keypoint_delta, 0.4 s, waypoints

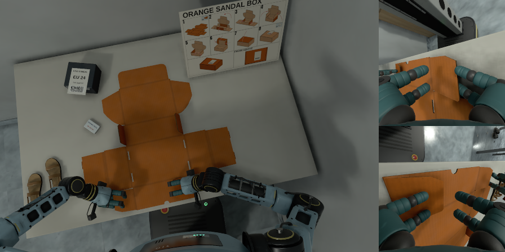R -50 1095 -6, -59 80 -12, -78 -60 -16, 41, tips 19 -29 113, 19 29 113, -19 29 113, -19 -28 113. L -270 1095 -63, 58 76 -29, -80 59 -6, 40, tips 19 28 112, 19 -29 113, -19 -29 113, -19 30 114. Base. Camera 1118, 0 98 22, 100 0 0

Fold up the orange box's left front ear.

R502513500503503500490491497t500484505i500500500m500500500r500483505 L509485475504512564509504552t500501501i500499500m500499500r500499499 B500500500
